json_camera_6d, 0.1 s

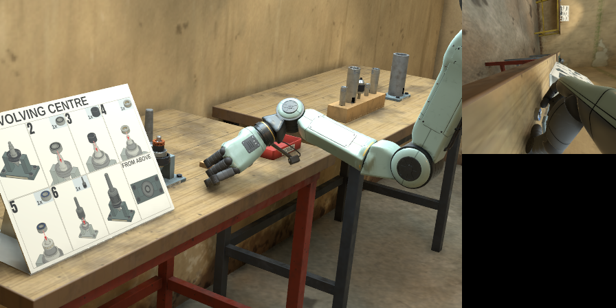R -52 67 1916, -74 52 42, -36 22 -91, 26, tips 22 25 128, 22 87 130, 8 53 84, -14 49 76. Camera 1500, 7 -95 -32
{"arm": {"position": [-0.052, 0.067, 1.916], "rotation": [0.569, 0.822, -0.022, -0.356, 0.222, -0.908], "gripper": 0.026, "thumb": [0.022, 0.025, 0.128], "index": [0.022, 0.087, 0.130], "middle": [0.008, 0.053, 0.084], "ring": [-0.014, 0.049, 0.076]}}

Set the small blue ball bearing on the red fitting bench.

{"arm": {"position": [-0.051, 0.062, 1.914], "rotation": [0.569, 0.822, -0.022, -0.356, 0.221, -0.908], "gripper": 0.030, "thumb": [0.023, 0.020, 0.129], "index": [0.022, 0.086, 0.130], "middle": [0.008, 0.052, 0.089], "ring": [-0.013, 0.048, 0.079]}}
